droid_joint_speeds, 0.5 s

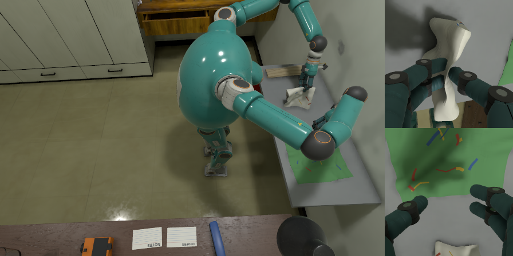R joints 86 75 -74 106 -84 85 50, 447 -277 971, -1 0 -100, -100 0 1, 50, tips 0 -34 146, 12 33 147, -12 33 147. L joints 107 44 -98 99 -71 52 -19, 442 -7 948, 0 -31 -95, 2 -95 31, 0, tips 0 8 145, 12 -9 146, -12 -9 146. Torso joints 482. Base. Camera -124 -782 1840, -3 53 -85, 100 -2 -5

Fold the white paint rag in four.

[0.00, 0.00, 0.00, 0.00, 0.00, 0.00, 0.00, 0.61, 0.000, 0.000, 0.000, 0.000, 0.000, 0.000, 0.000, 0.000, 0.000, -0.15, 0.15, 0.02, 0.08, -0.02, -0.14, -0.13, 1.00, 0.000, 0.000, 0.000, 0.000, 0.000, 0.000, 0.000, 0.000, 0.000, 0.000, 0.000, 0.000, 0.000]
